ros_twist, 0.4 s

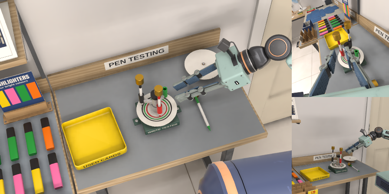R 505 101 165, 10 87 -48, 99 -12 0, 28. Base. Camera -150 302 1159, 55 -8 -83, -23 -97 -6

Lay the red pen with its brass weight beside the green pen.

twist: {linear: {x: 0.002, y: 0.010, z: -0.005}, angular: {x: 0.07, y: -0.01, z: 0.09}}
gripper: {position: 0.028}
cmd_vel: {linear: {x: 0.000, y: 0.000}, angular: {z: 0.000}}
